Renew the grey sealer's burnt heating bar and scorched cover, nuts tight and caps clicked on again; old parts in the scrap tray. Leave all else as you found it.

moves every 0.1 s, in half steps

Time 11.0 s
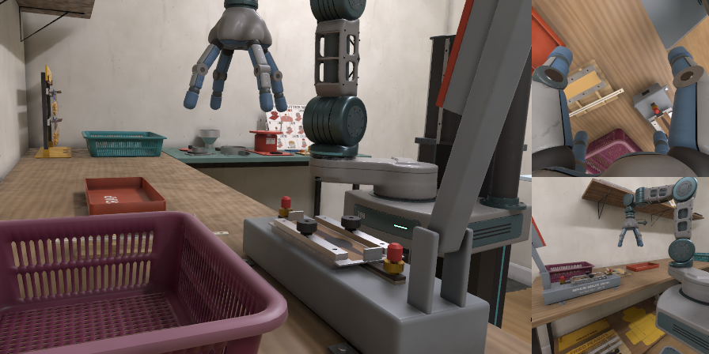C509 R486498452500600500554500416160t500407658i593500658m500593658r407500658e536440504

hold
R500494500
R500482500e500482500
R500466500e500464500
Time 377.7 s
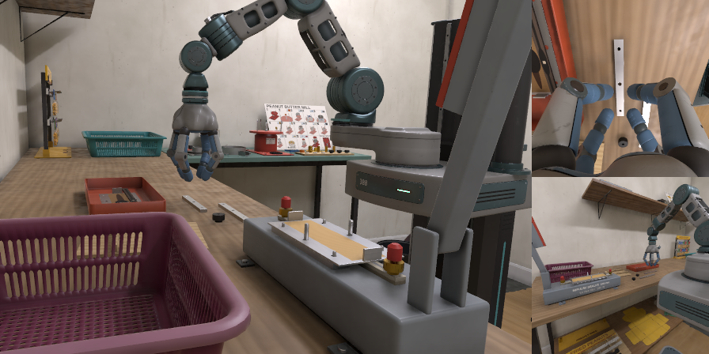C509 R458541507501600500593499464034t500473657i527500658m500527657r473500658e516434522

R497554504e477516493
R500528500e489508496
R500508500e498504500
hold
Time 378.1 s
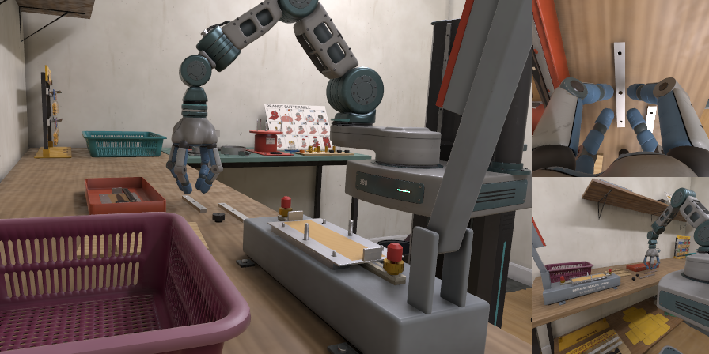C509 R458546507500600500593500464034t500473657i527500658m500527657r473500658e513437521

hold
hold
hold
R500514500500498500500
R500526500500496500500
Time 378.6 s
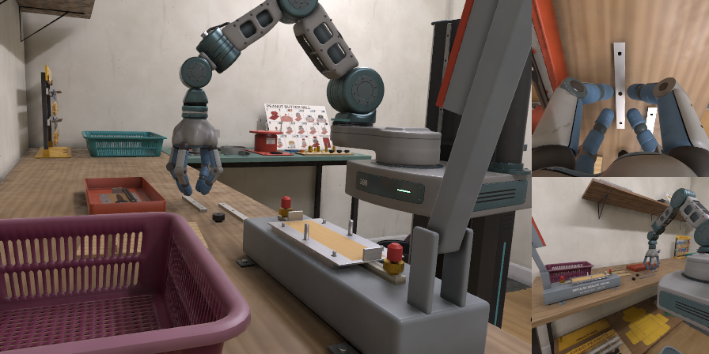C509 R458547507500600500593500464034t500473657i527500658m500527657r473500658e512437521

R500528500
R500522500500498500500
R500518500
R498516500
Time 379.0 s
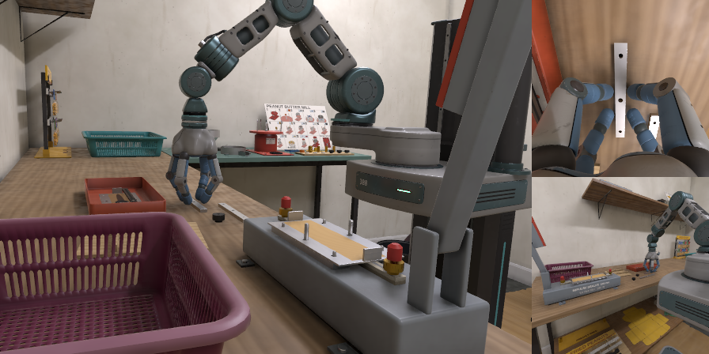C509 R458553507500600500594500466034t500473657i527500658m500527657r473500658e510439520

hold
R500502502
hold
R500500500
Rt500505500i495500500m500495500r506500500
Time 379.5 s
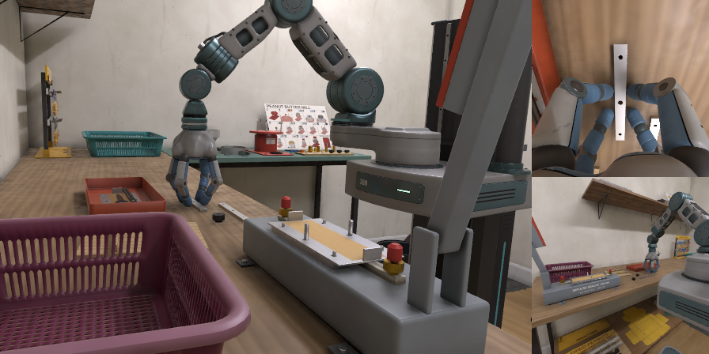C509 R458554507500600500594500466034t500473657i527500658m500527657r473500658e509440520

hold
Rt500505500i495500500m500495500r506500500
Rt500505500i494500500m500495500r506500500
Rt500505500i499500500m500495500r501500500
Rt500503498i494500497m500495497r506500497
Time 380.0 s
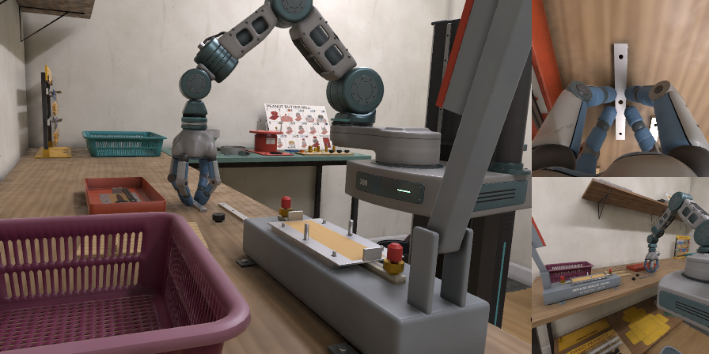C509 R458554507500600500594500466022t500480658i522500658m500521658r479500658e509440520

Rt500504497i491500495m500492495r509500495
Rm500492496
Rt500503499i493500497r507500497
Rt500503499i494500498m500494498r506500498
Ri493500497m500493497r508500497
Rt500504498i492500496m500492496r509500496
R500500500i490500496m500491496r510500495
R500492500t500505498i489500495m500490495r511500495
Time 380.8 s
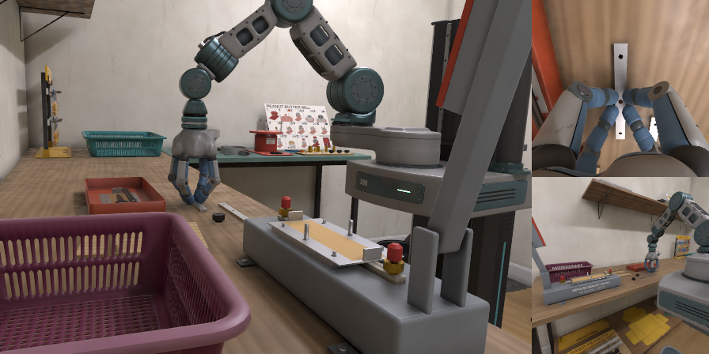C509 R458553507500600500594500466015t500483656i517500656m500517656r483500656e509440520

R500476500t500506497i488500494m500489494r512500494
R500454500i487500493m500487493r514500493
R500438500t500508496i486500493m500486493r515500492
R500418498i485500492m500485492r516500491
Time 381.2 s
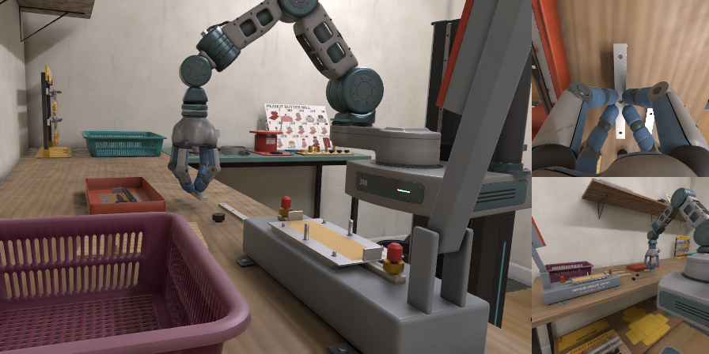C509 R458545507500600500594500466015t500483656i517500656m500517656r483500656e514436521

R503404493t500509495i484500491m500484491r517500490
R514408468t500510495i483500491m500483491r518500490
R525424444t500511494i482500489m500482490r519500489
R536454421
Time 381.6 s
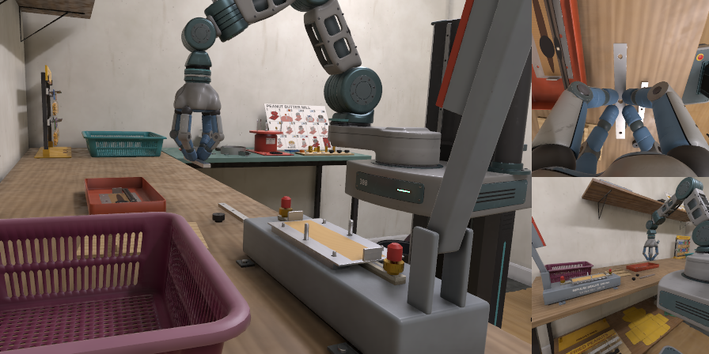C509 R461526501500600500594500466015t500483656i517500656m500517656r483500656e523429521

R540482408
R543496402500502498500
R544500400e506502467
R543500402
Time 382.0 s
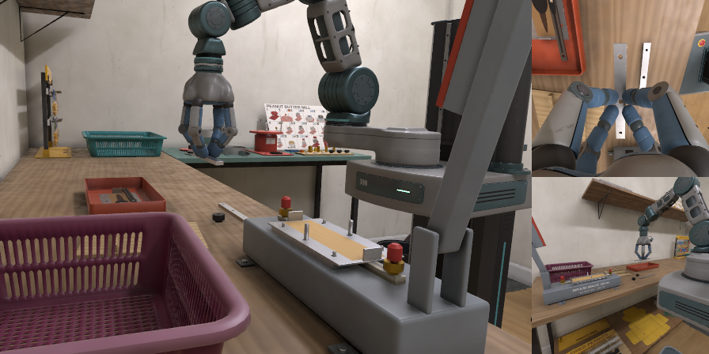C509 R469523483500600500594500465015t500483656i517500656m500517656r483500656e526428514

R543500402
R544502400
R543500402
R543500404
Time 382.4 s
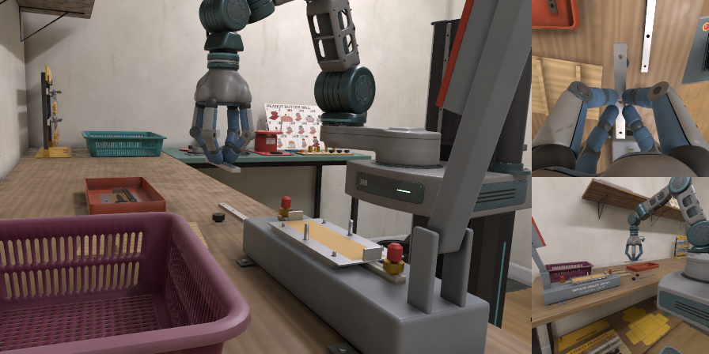C509 R478523461500600500594500465015t500483656i517500656m500517656r483500656e526428504

R543500402
R544500400
R543498402
R543500402500502500500
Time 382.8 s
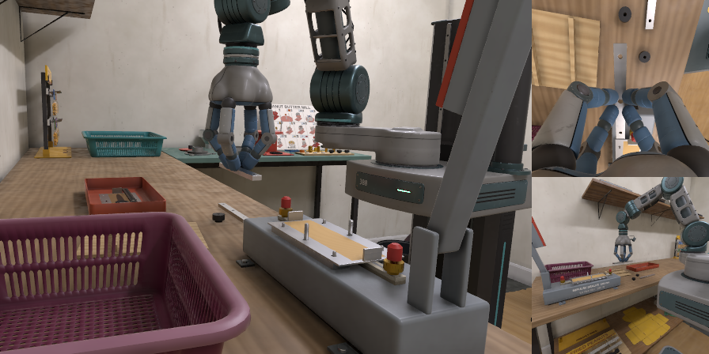C509 R489523438500600500594500465015t500483656i517500656m500517656r483500656e525429492

R543500402
R543500402e500522439
R543500404e502524439
R542500406e503518433
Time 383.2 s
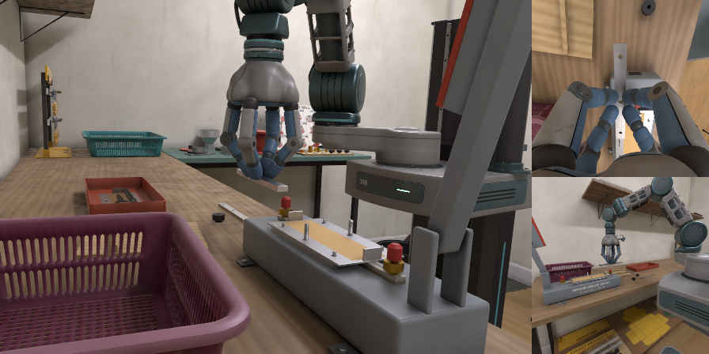C509 R498523417500600501593500464015t500483656i517500656m500517656r483500656e525433478

R543500402
R544500400
R543500404
R537506413
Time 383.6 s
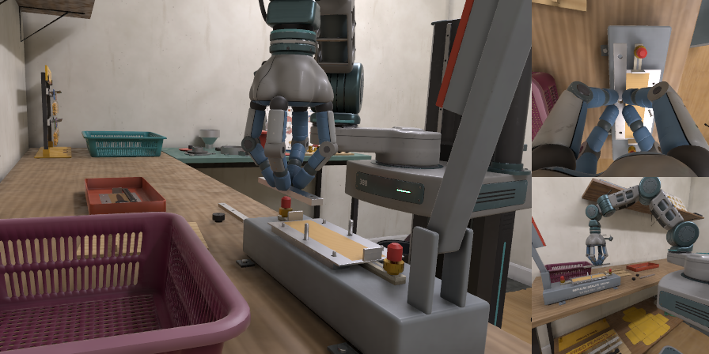C509 R507523395500600501593500464015t500483656i517500656m500517656r483500656e526437461

R532512429
R519522455
R508530479
R501520494
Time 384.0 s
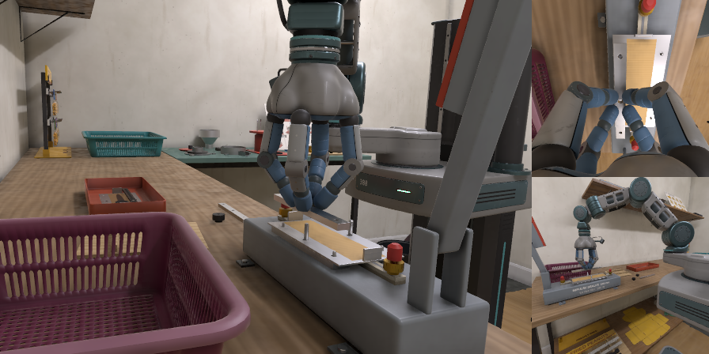C509 R512528384500600501593500464015t500483656i517500656m500517656r483500656e527441451

R502506500
R502500500
hold
hold
R500504500498502500500
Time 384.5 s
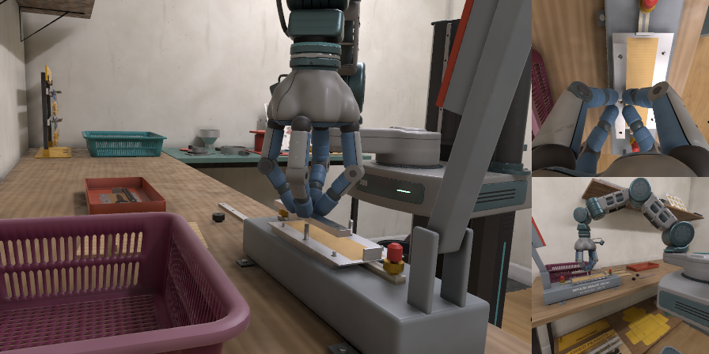C509 R512529384500600500593500464015t500483656i517500656m500517656r483500656e527441451

R500508500
R500510502
R500510500
R500510500
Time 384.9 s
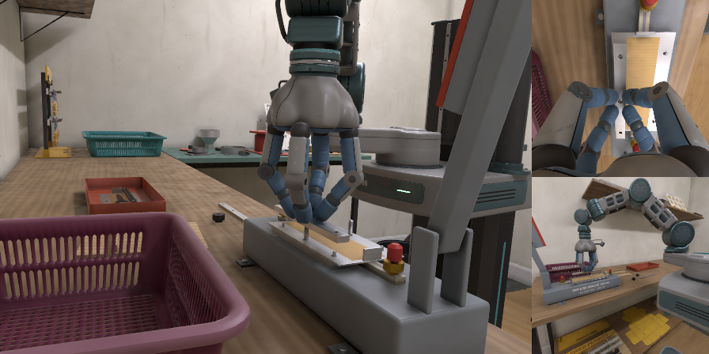C509 R512531384500600499593499463015t500483656i517500656m500517656r483500656e527442451

R500510500
R500510500
R500510500
R500510500
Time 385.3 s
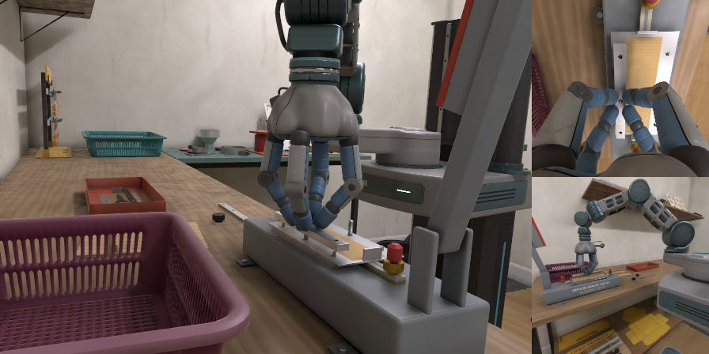C509 R512533384500600500593499463015t500483656i517500656m500517656r483500656e527443450

R500510500
R500510500
R500508500
hold
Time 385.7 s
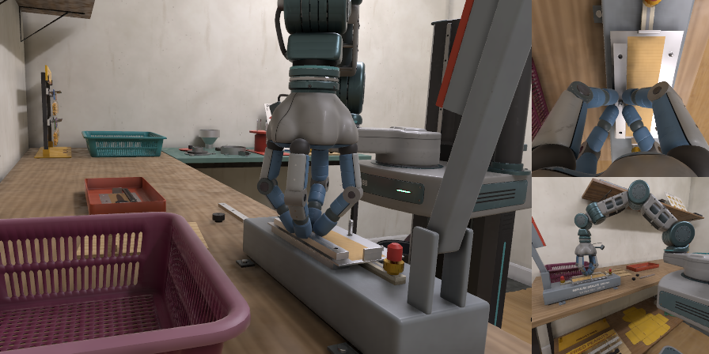C509 R512536384500600499593499463015t500483656i517500656m500517656r483500656e527443450

R500502502
hold
hold
hold
Rt500506496i488500493m500488493r513500492
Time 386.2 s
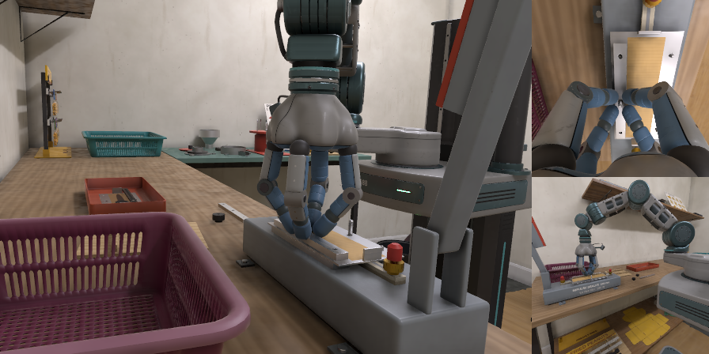C509 R512536384500600499593499463015t500483656i517500656m500517656r483500656e527443450

Rt500497500i500500499m500500499r500500499
Rt500491502i509500501m500508501r491500501
Rt500490503i510500502m500510502r490500502
Rt500493502r490500502
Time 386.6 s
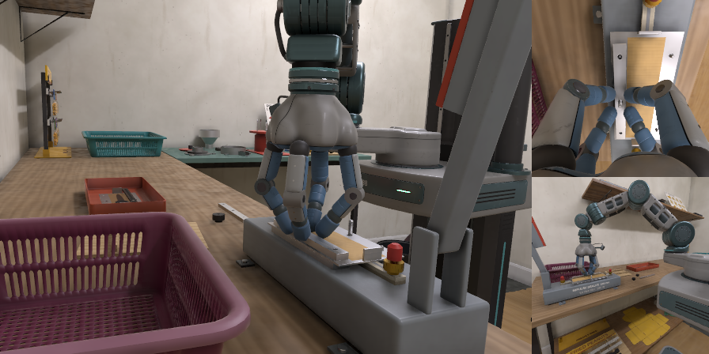C509 R512536384500600499593499463027t500476657i522500656m500522656r478500657e527443450

Rr496500501
hold
R500496500
R500482500
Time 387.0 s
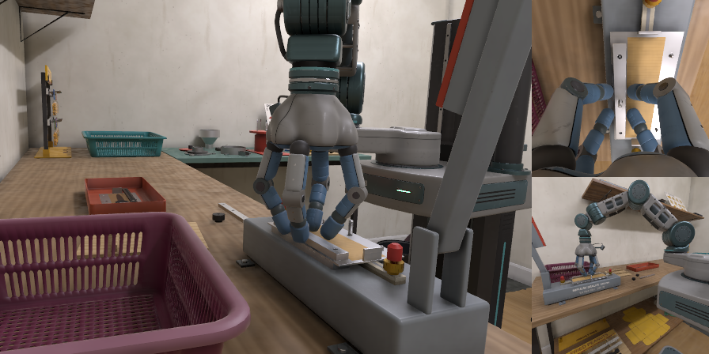C509 R512536384500600499593499463034t500473658i526500657m500527657r473500658e527443450

R499466506
R492460529e499486536
R483464558
R474474585
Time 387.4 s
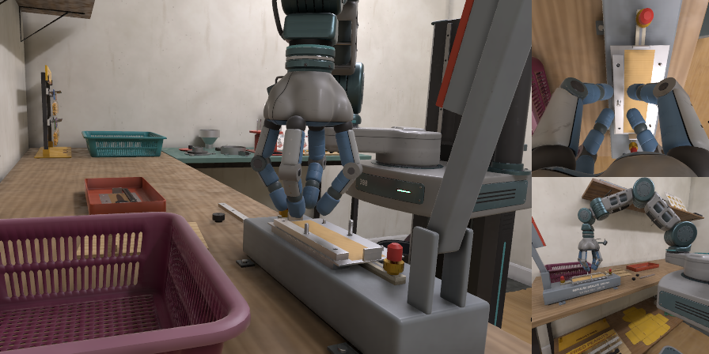C509 R510528390500600499593500463034t500473658i526500657m500527657r473500658e527440457

R470488600
R469496606
R469498608
R469498608
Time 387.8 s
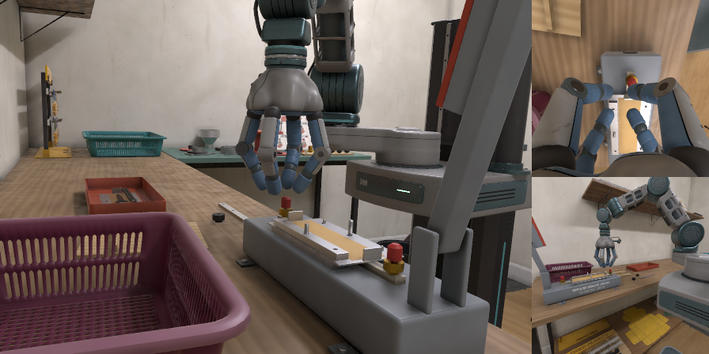C509 R504526413500600499593499463034t500473658i526500657m500527657r473500658e527433476

R469500608
R469500606
R469500606
R469500608
